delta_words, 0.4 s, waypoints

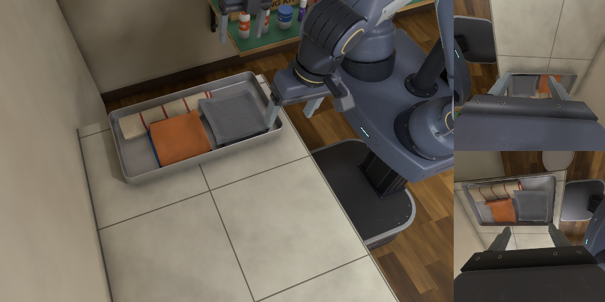R 25 578 686, -10 99 -11, 92 14 36, 80. L 119 578 444, -16 99 2, -92 -14 -36, 79. Base. Camera 874, -1 85 53, 100 1 0

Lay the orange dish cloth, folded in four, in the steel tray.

R left 2 down 1 tipaway 0 L left 1 down 1 near 1 tipaway 0
